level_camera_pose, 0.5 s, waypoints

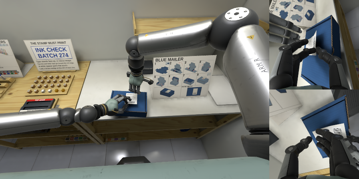R 16 531 422, 4 100 7, -40 8 -91, 10, tips 0 -15 145, 23 13 147, 0 13 147, -23 13 147. L -49 560 335, 67 50 54, -3 76 -65, 0, tips 0 11 144, 23 -25 146, 0 -1 141, -23 -25 147. Base. Head -3 52. Camera 678, 0 79 62, 100 0 0
R504633356504600507460508409010t500500500i500500500m500500500r500500500 L488640334567550554497576435000t500500500i500500500m500500500r500500500 B500500500 E500500

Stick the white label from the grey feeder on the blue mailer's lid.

R497632363504600507453509412010t500500499i500500499r500500499 L487640334t500489495m500515490 E499500
